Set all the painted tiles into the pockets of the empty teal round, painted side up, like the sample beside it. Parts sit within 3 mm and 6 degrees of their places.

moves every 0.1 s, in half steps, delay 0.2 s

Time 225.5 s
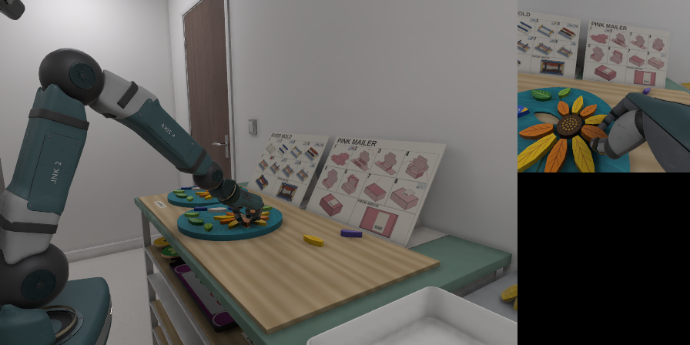C510 R489581495489584553598501519008t515530624i516561625m507544567e420486407

R500502500
hold
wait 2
Rt501503499i501497499
R500498500t501500500i500499500
Rt500498500i500502500
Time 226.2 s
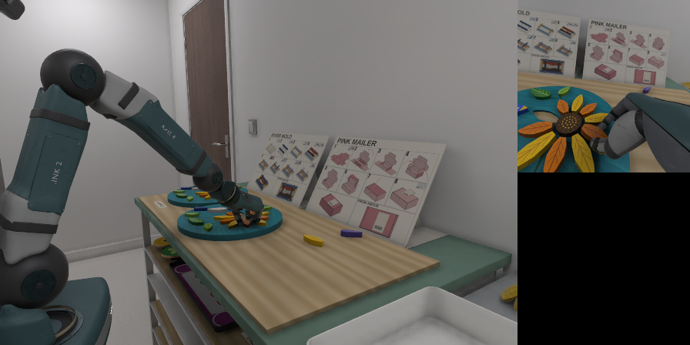C510 R489582495489584553598501519008t515530624i516561625m507544567e420486407

R501496502t500497500i500503500
R501488502i500503500
R500480500t500498500
R499476498t499500500i500502500m500500502
R499476498
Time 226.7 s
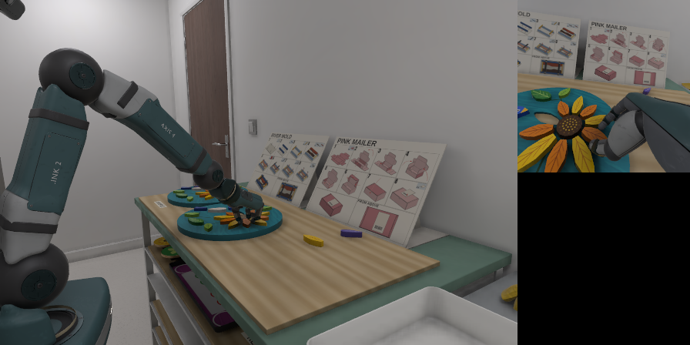C510 R489579495489584553598501519013t515527624i516565626m507544567e419485406

R500486500
R500496500i499501500m499500502
hold
Rm500500502
Rm500500502
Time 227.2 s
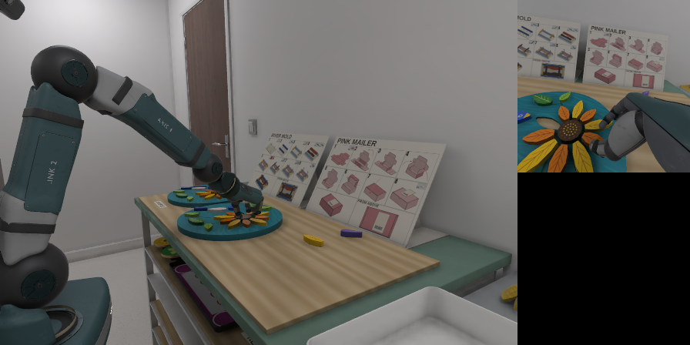C510 R489576495489584553598501519013t515527624i515567626m506544569e418485405

Rm500500502
Rm500500502
Rm500500502
R502500499t500494500i500506500m500500502
R519498499497498497500t500489500i500510500m500500502
R540498500493496492500
R572500498486492486500
R599498497482490481500
R626498493477488474500
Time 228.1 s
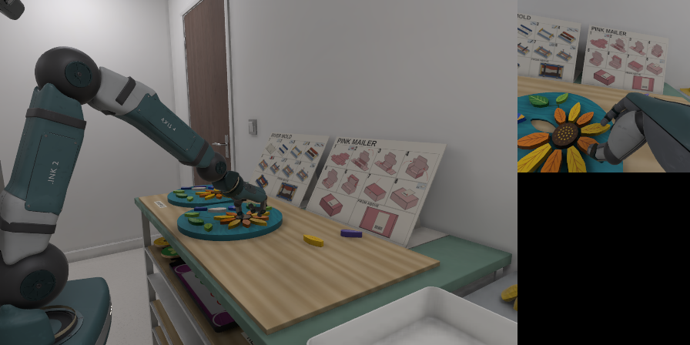C510 R494576495490585551598499521026t515518624i515575626m506544574e420485406

R644498490476484471500
R655498491476484466500
R657500490478484465500
R648500489478484465500
R637500489481486467500
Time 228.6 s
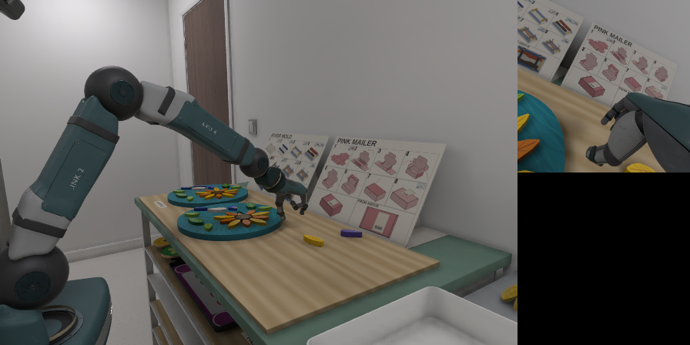C510 R527576494506594532592483535029t515516624i515577626m506544574e437494414

R612502492485490471500
R589504492489492476500
R554506495494496483500
R526506495498498490500
hold
